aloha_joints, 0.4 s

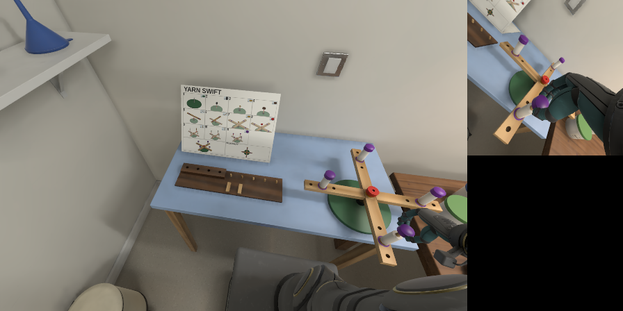R joints 34 -13 -35 131 37 54 -90, 252 -238 191, 3 4 -100, 100 1 3, 24, tips 13 21 104, 18 57 106, 3 58 105. Torso joints 515. Base. Camera 15 171 683, 64 11 -76, 17 -99 0
[0.594, -0.234, -0.618, 2.278, 0.649, 0.943, -1.569, 0.30, 0.013, 0.021, 0.104, 0.018, 0.057, 0.106, 0.003, 0.058, 0.105, 0.515, 0.000, 0.000, 0.000]

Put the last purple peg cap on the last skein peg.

[0.578, -0.180, -0.655, 2.306, 0.715, 0.910, -1.662, 0.12, 0.014, 0.032, 0.102, 0.018, 0.049, 0.104, 0.003, 0.056, 0.104, 0.515, 0.000, 0.000, 0.000]
